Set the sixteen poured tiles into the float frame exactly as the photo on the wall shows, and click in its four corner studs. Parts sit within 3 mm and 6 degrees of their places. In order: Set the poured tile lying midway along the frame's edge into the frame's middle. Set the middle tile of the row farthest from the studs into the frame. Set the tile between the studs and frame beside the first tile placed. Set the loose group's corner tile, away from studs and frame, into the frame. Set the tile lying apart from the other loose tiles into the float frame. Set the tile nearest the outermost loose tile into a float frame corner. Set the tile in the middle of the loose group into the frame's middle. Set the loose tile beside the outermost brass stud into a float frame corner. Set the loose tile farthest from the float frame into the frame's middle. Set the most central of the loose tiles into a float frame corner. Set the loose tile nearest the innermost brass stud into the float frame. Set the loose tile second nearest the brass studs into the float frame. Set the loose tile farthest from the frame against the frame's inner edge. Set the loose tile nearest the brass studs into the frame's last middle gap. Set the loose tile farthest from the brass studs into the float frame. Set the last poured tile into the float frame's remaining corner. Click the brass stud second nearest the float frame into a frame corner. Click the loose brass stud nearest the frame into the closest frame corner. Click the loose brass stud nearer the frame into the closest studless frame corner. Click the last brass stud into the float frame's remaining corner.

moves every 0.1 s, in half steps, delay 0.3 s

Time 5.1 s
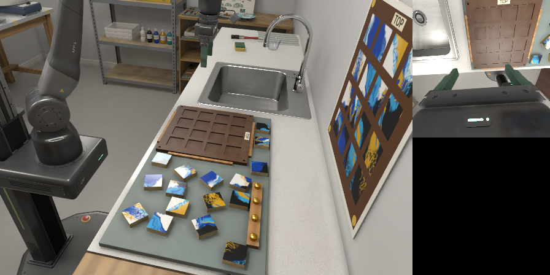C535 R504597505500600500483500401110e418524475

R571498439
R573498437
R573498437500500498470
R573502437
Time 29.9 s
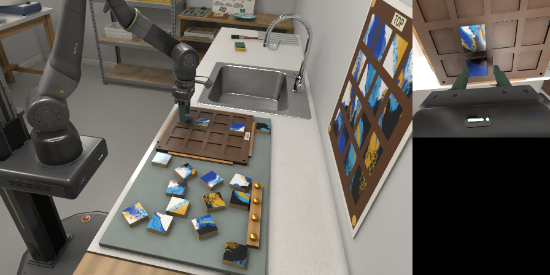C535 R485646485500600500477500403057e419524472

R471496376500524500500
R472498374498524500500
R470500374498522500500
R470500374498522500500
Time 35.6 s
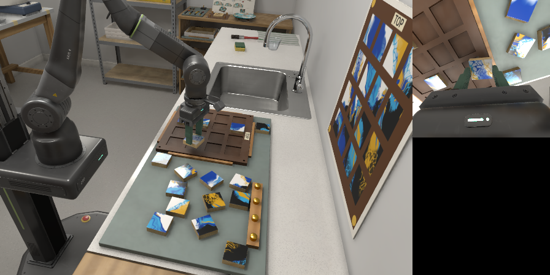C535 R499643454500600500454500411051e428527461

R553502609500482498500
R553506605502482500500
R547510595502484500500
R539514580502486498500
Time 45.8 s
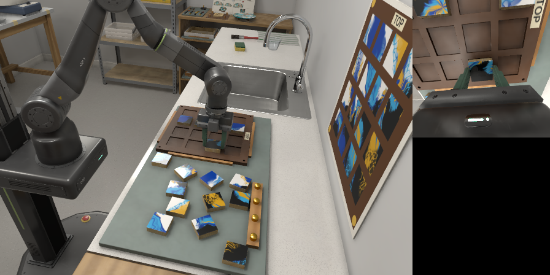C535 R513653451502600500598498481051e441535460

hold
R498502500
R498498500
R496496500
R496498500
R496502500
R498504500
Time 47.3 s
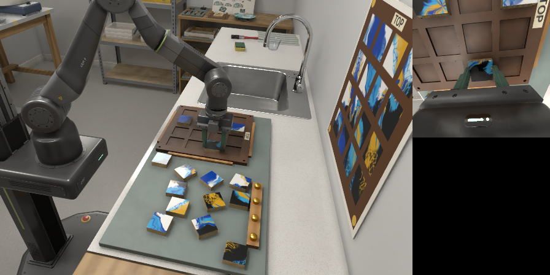C535 R512654451500600500598500480051e442535460

R498500500
hold
R498492500
R498478500
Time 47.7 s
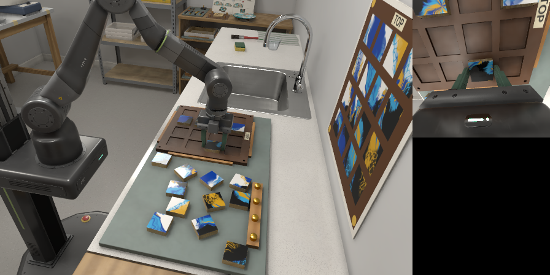C535 R512654451500600500598500480056e442535460

R498466490500502500500
R496462476500508500500
R493466448500518500506
R491472416500528500500
R489482392500536500500
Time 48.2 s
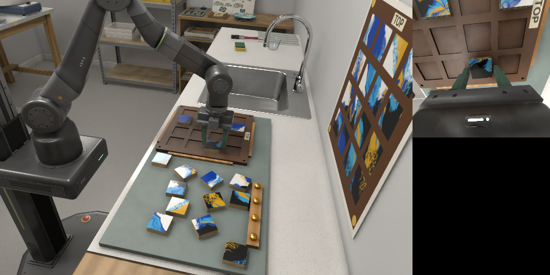C535 R512649450500600500598500479057e439533458

R489490384500540500500
R487496382500540500500
R487498382500540500500
R487498384498540500500
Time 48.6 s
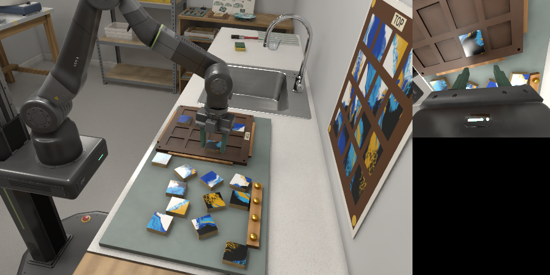C535 R511644430500600500590500457063e438532448

R489500384498540500500
R489502384498540500500
R487504384500538500500
R487508390500536500500
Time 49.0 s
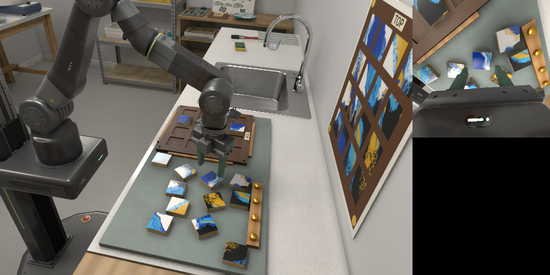C535 R509644404500600500573500431063e439534436

R489514402498534500500
R493516426498526500500
R495516454498516500500
R496510476498508500500
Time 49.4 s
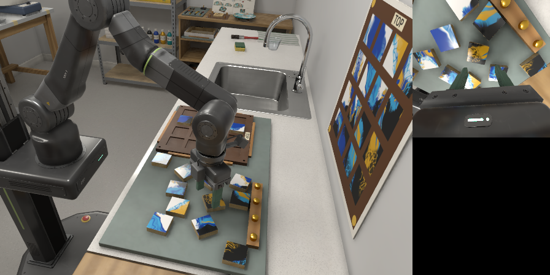C535 R506646376500600501547501412063e442540423

R498502492500504500500
hold
hold
hold
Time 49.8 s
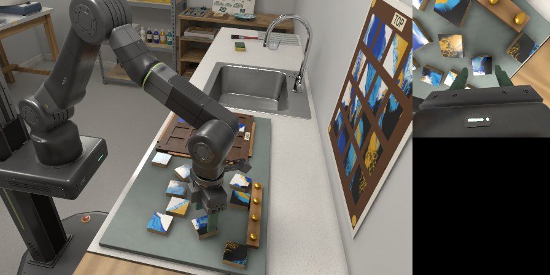C535 R506648369500600500540500408063e443543419

hold
hold
R498498504
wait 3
R498518504
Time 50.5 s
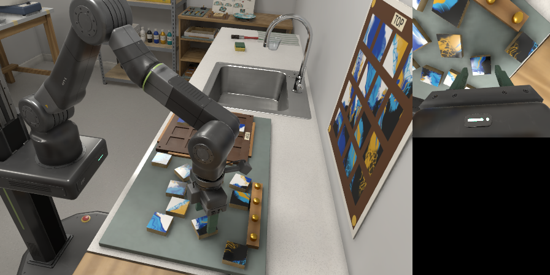C535 R506648369500600501540501408063e443542419

R498534504498498500500
R498534502
R498522502500500500477
R498510502
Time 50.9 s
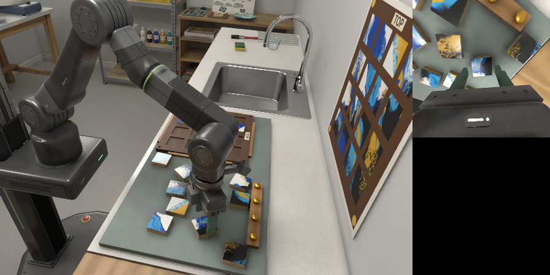C535 R506652370500600500540500408063e445544419

hold
hold
hold
hold
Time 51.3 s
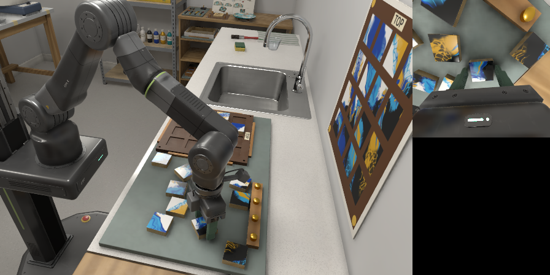C535 R506656370499600500540500408051e446545418

R498496502
R498486502
R498474504
R498462518500506498500
R496454538500516500500
R489458572500532500500
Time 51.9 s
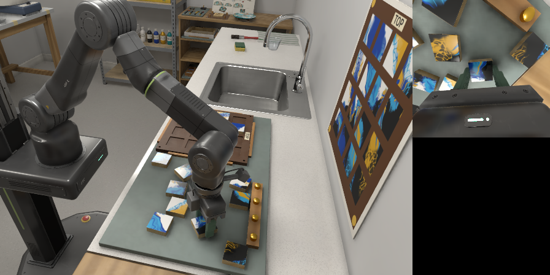C535 R506654370500600500540500408051e445544419

R487468604500546500500
R485480620500552500500
R485488622500554500500
R484494622500556500500
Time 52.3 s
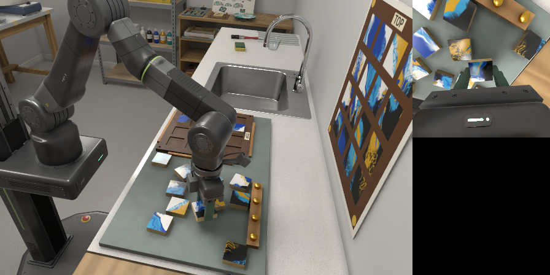C535 R504645381500600500523500403051e439536428

R485498622502556500500
R483498620502554500500
R483498620502554500500
R485498622500556500500
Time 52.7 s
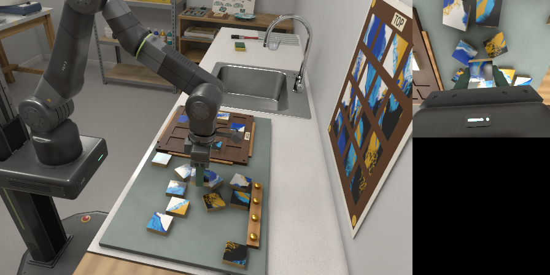C535 R501643408500600499481499402051e432529442

R485498622500556500500
R485498622502556500500
R485500620502556500500
R485500620502556500500
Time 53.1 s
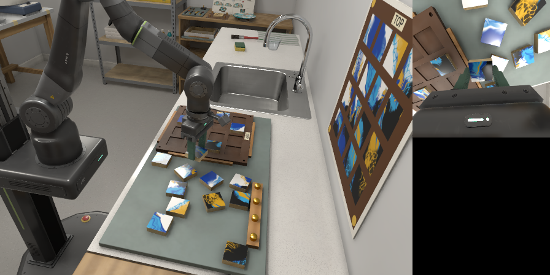C535 R498643435500600499443499418051e427526454

R483498620502556500500
R485498620500554500500
R485498620500554500500
R485500622502556500500
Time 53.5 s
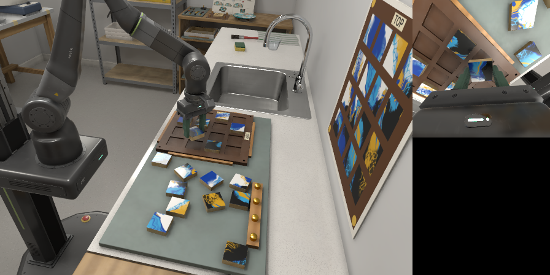C535 R495643462500600500414500449051e423525464

R485504618502556500500
R487512606502550500500
R489516590502542500500
R491516564500530500500
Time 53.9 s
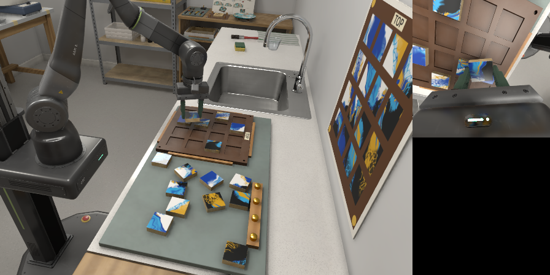C535 R491644493500600499400500494051e422526475

R496512538500518500500
R498506516502508498500
hold
hold
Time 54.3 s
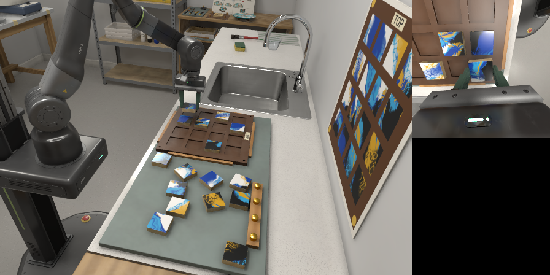C535 R489647507499600499401500517051e423529483

hold
hold
hold
R498500496
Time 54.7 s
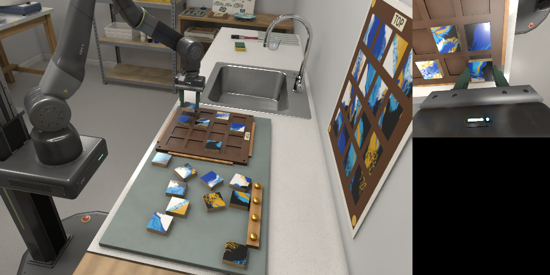C535 R489648509500600500402500519051e423529483

R498500494
R498498494
hold
hold
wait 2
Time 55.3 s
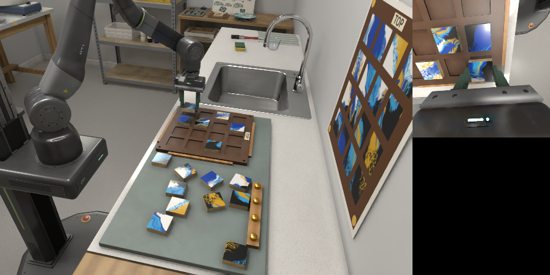C535 R489648508500600500402500519051e423529483

hold
R498514498500502500500
R498526498
R498522498
R498510498
R498506498
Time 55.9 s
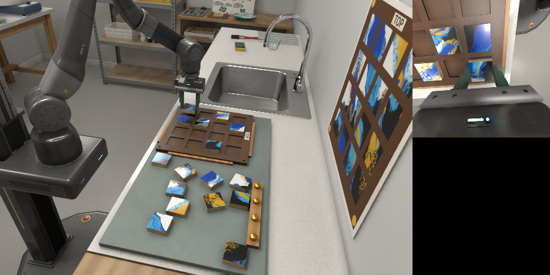C535 R489651508500600500402500520051e425530484

R498504498
R498504498
R498504498
hold
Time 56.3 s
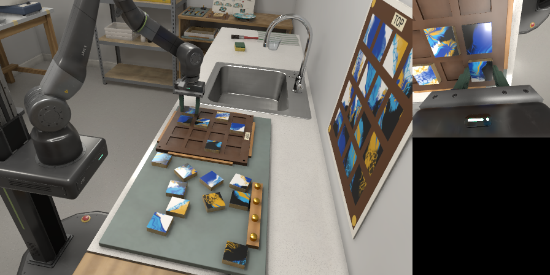C535 R489653508500600500402500520051e426531485

hold
R498502498500500500510
R498502498500500500506
hold
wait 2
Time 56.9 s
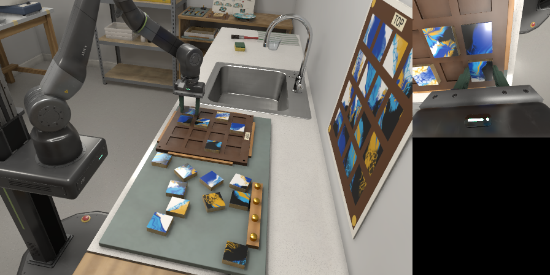C535 R489654508501600500402501520051e426531485

hold
R498490498
R498478498
R498468490
R496462472
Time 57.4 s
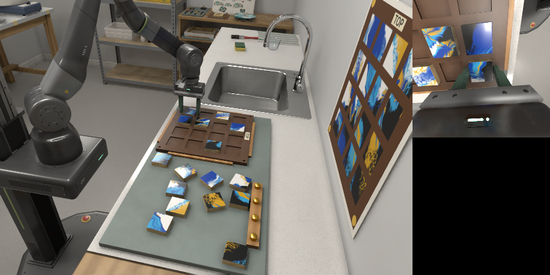C535 R489654508500600500402500520057e426531485

R497464442500500500506
R495472404
R493482378
R494490370500498500500
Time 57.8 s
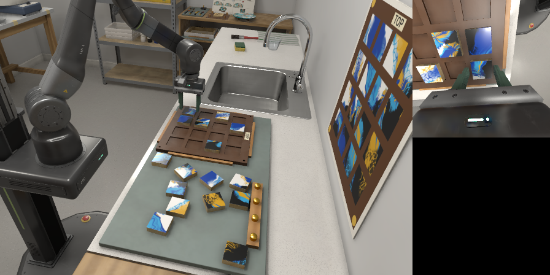C535 R489647504500600500402500520057e422527479

R494494368
R494498366
R494500366
R494500368
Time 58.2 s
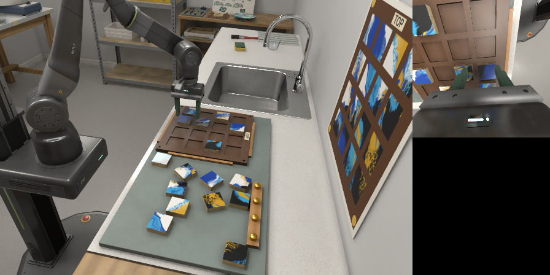C535 R488644477500600501402500519063e419523466

R494500368
R496498366498498500500
R496500366
R494504366
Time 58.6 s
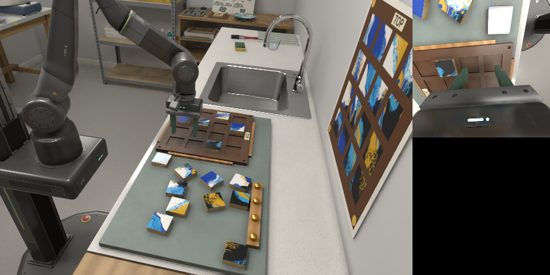C535 R487644448500600501402500519063e419522455

R494510374
R495516388
R497518414498498500500
R499516444
